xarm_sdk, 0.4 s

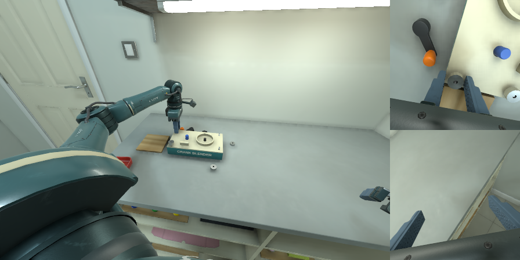R 451 -203 153, 69 -18 -70, -26 -96 -1, 110. L 485 480 68, 0 0 -100, -84 -54 0, 32. Base. Head 39 34. Camera 99 55 439, 65 52 -56, 62 -78 0
right.set_servo_cartesian([450.6, -202.9, 153.4, -178.9, -45.3, -16.0])
right.set_gripper_position(850)
left.set_servo_cartesian([484.8, 480.3, 68.4, -180.0, -0.3, -57.0])
left.set_gripper_position(248)
base.move(0.0, 0.0, 0.0)
head.move(38.6, 33.7)

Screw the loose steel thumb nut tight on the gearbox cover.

right.set_servo_cartesian([450.6, -202.9, 153.3, -178.9, -45.3, -16.0])
left.set_servo_cartesian([484.9, 480.2, 68.3, -180.0, -0.3, -32.1])
left.set_gripper_position(0)
base.move(-0.1, 0.0, 0.0)
head.move(38.4, 33.7)
